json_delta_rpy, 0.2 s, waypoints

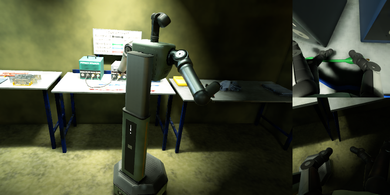R 375 -345 1003, 60 41 -68, 57 -82 1, 43, tips 0 -31 144, 23 101 131, 0 30 146, -23 100 131. L 605 525 876, 43 64 -64, 75 -65 -16, 38, tips 0 28 145, 23 -101 130, 0 -27 147, -23 -103 129. Base. Camera -1166 -852 1669, 74 54 -41, 61 -79 7

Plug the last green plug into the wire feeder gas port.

{"right": {"position": {"x": 0.4, "y": 0.4, "z": 0.1}, "rotation": {"roll": -0.1, "pitch": 0.0, "yaw": 0.0}, "thumb": {"thumb_x": 0.0, "thumb_y": -0.1, "thumb_z": -0.1}, "index": {"index_x": 0.0, "index_y": 2.2, "index_z": -2.2}, "middle": {"middle_x": 0.0, "middle_y": 0.1, "middle_z": -0.1}, "ring": {"ring_x": 0.0, "ring_y": 3.2, "ring_z": -3.1}}, "left": {"position": {"x": -16.6, "y": -16.6, "z": -4.6}, "rotation": {"roll": 0.2, "pitch": 0.7, "yaw": -0.2}, "grip": 0.31, "thumb": {"thumb_x": 0.0, "thumb_y": 1.3, "thumb_z": 0.1}, "index": {"index_x": 0.0, "index_y": -1.3, "index_z": -0.9}, "middle": {"middle_x": 0.0, "middle_y": 0.1, "middle_z": 0.1}, "ring": {"ring_x": 0.0, "ring_y": -0.3, "ring_z": -0.3}}}
